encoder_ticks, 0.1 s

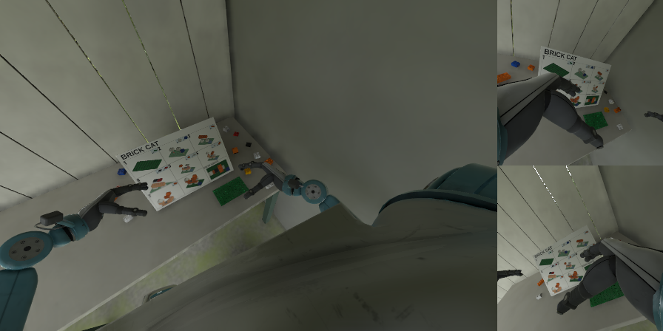R joints -25 19 -1 122 66 -32 27, 354 -139 281, 24 91 -34, 96 -27 -5, 96, tips 15 -12 123, 21 106 124, 4 106 125. L joints 1 35 -7 108 78 -54 38, 418 169 299, -9 -91 -41, -97 -2 26, 96, tips 15 12 123, 21 -106 124, 4 -106 125. Torso joints 468. Base. Camera 92 -31 764, 53 -25 -81, -43 -90 0
1764,2261,2035,3432,2801,1679,2354,96,15,-12,123,21,106,124,4,106,125,2064,2447,1965,3275,2930,1437,2482,96,15,12,123,21,-106,124,4,-106,125,468,0,0,2048

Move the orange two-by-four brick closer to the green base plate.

1765,2260,2035,3432,2800,1679,2354,96,15,-12,123,21,106,124,4,106,125,2064,2447,1966,3275,2930,1438,2482,96,15,12,123,21,-106,124,4,-106,125,468,-3,0,1969
